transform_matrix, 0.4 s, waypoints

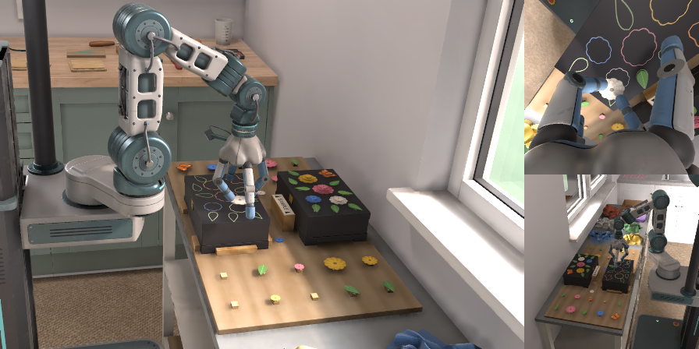R 400 -78 141, 0 -1 -100, 100 2 0, 26, tips 0 -22 156, 105 0 152, 0 23 156, -97 0 156. Base. Camera 45 -1431 837, 26 87 -42, 96 -26 7
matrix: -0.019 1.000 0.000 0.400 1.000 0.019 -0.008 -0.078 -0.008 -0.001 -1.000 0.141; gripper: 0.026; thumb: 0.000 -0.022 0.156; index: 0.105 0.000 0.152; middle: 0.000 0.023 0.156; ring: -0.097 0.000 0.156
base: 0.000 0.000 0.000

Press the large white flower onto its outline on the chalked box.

matrix: -0.002 1.000 0.004 0.405 1.000 0.002 -0.001 -0.066 -0.001 0.004 -1.000 0.136; gripper: 0.011; thumb: 0.000 -0.019 0.155; index: 0.101 0.000 0.154; middle: 0.000 0.016 0.153; ring: -0.098 0.000 0.156
